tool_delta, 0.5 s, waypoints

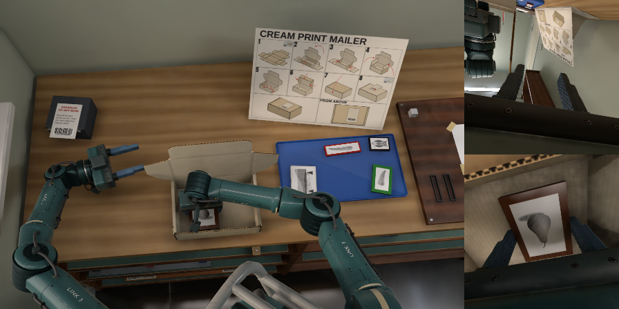R -84 1278 367, 0 100 0, -99 0 -10, 84. L -256 1141 472, 95 4 32, -32 0 95, 54. Base. Camera 1298, 0 92 39, 100 0 0

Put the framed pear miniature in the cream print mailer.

R500500503500500500510 L500500500 B500500500
